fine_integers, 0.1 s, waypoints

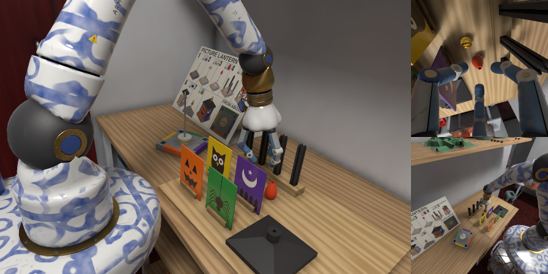R 519 -5 119, 17 -14 -98, 76 -61 22, 43, tips 0 -30 147, 25 15 147, -25 15 147. Base. Camera 36 -435 496, 50 73 -46, 84 -54 5
51914,-501,11927,26477,12690,1333,4262,0,-2951,14668,2518,1495,14671,-2523,1459,14697,0,0,0

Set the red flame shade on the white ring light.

51973,-2734,8606,26872,11350,1076,4274,0,-2900,14707,2580,1511,14619,-2595,1524,14644,19,10,9
